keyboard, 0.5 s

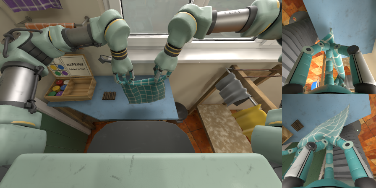R 80 342 330, -21 98 0, 46 10 -88, 0, tips 0 -3 147, 8 5 149, -5 5 149. L -81 359 329, 0 100 0, -26 0 96, 1, tips 0 10 144, 7 -2 144, -7 -4 144. Base. Head 0 54. Camera 619, 0 82 58, 100 0 0

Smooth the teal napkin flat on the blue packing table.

R> d1 w3 q4 z21 L> d3 s6 q4 x1
